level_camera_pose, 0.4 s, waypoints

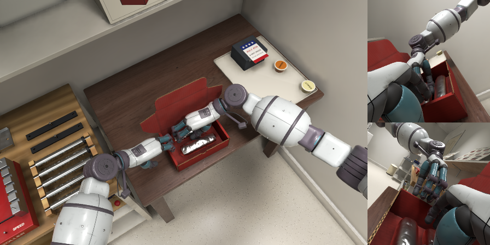R -36 951 431, -44 89 -15, -84 -46 -29, 44, tips 21 26 153, 30 90 155, 6 90 154. L -124 918 342, 29 93 21, -72 36 -60, 62, tips 21 -17 153, 30 -99 155, 6 -100 154. Base. Camera 1754, -4 89 46, 100 5 0
R491738358456589485416454471044t500500500i500500500m500500500 L469729335529593521428536440062t500500500i500500500m500500500 B500500500

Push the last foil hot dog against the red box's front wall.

R494740353456589485416454471044m500499500 L469729335529593522428536440063i500501500m500499500
